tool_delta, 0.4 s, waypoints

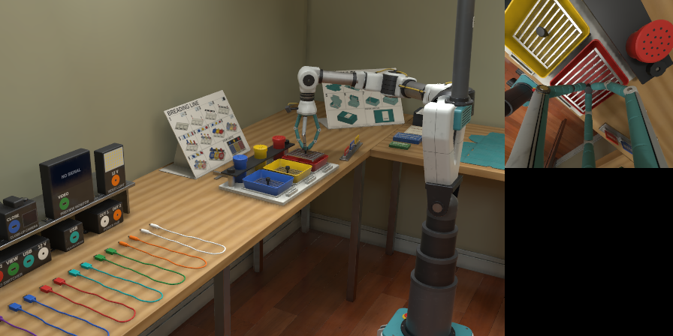R 224 845 2473, 0 100 0, 25 0 97, 12, tips 0 -13 198, 10 5 198, -11 6 199. Base. Camera 1794, 0 35 93, 100 0 0

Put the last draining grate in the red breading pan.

R500500532500500500499t499515495i475486488m523487489 B500500500
